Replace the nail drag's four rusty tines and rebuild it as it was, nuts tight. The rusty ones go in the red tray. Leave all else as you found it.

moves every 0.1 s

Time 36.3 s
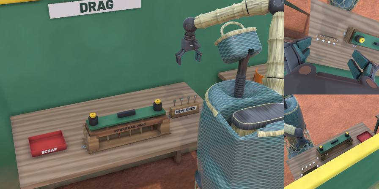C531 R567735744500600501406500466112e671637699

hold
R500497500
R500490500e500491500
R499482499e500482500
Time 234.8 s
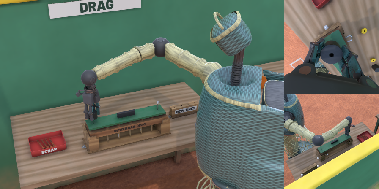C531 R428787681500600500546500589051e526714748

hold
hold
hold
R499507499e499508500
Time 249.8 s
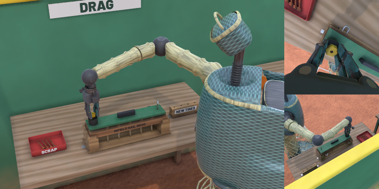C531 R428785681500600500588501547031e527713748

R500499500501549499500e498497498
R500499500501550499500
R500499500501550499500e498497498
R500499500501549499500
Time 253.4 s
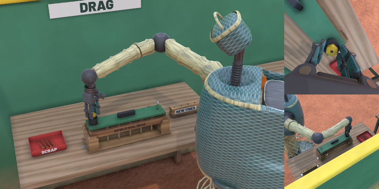C531 R428785682500600500452500412044e526706746

R500500499500450501500
R500500500500451500500e500505501
R500499500500451500500
R500500500500451500500e500506501
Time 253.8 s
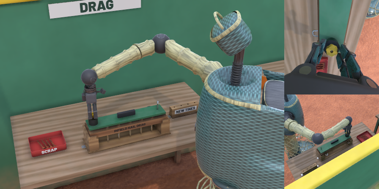C531 R428785682500600500526500403044e526708747

R500499499500451500500
R500500499500451500500e502505502
R500500499499451501500
R501501500499451500500e500505501
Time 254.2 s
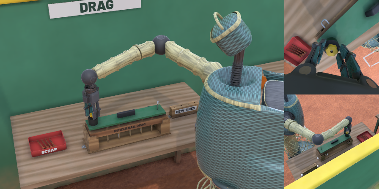C531 R428785681500600500585500447044e526710747

R500499500500451500500e500506501
R500500499500451501500
R500500500500451501500e501502501
R500499500500451500500e501503501
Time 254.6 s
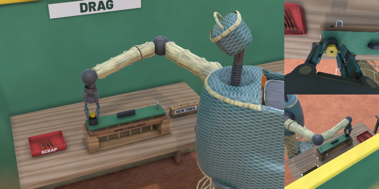C531 R428785681500600500598500520044e526712748

R500500500500451500500e499506500
R500500499500451500500
R500500499500451500500e501503501
R500499499499451500500
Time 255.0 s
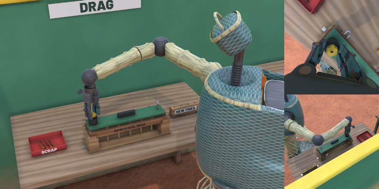C531 R428785681500600500558500582044e526713748

R501500500499451500500e502504502
R500499500500451501500
R500500500500450501500e499504500
R500499499500469500460
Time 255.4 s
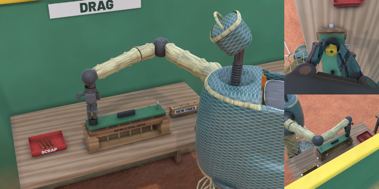C531 R428785681500600500490500599044e526715748

R500500499500509500460
R500500500500539500460e499498499
R500500499500549500490e500501500
R500499499500550500490
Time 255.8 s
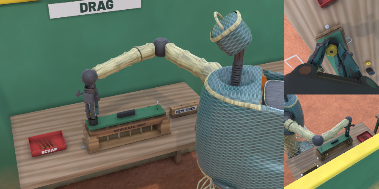C531 R428785681500600500543500590031e526714748

R500499499500549499490e501496500
R500499499500550499500e499499499
R500499499500550499500
R500499499501549499500e498496498
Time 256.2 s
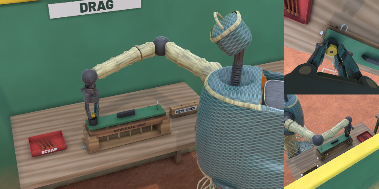C531 R428785682500600500594501535031e527712748

R500499499501549499500
R500499499500549499500e498497498
R500499499500549499500e499498499
R500499499500549499500e498497498
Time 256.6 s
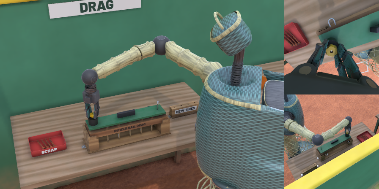C531 R428785682499600500592501462031e527711748

R500499499500549499500e497496497
R500499499500550499500e498497498
R500499499500550499500
R500499499500549499500e497496497
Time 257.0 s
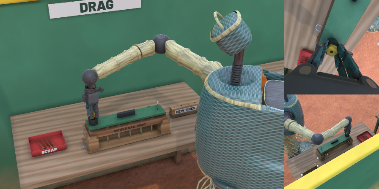C531 R428785681499600500541501409031e527709747

R500499499500549498500
R500499499499550499500e498498498
R500499499500550499500
R500499500500549499500e501497500
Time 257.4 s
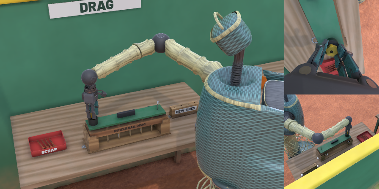C531 R428785681500600500466500406031e526707747

R500499500500549500500
R500499500500549500500e501496500
R500499500500549500500
R500499500500550500500e500495499
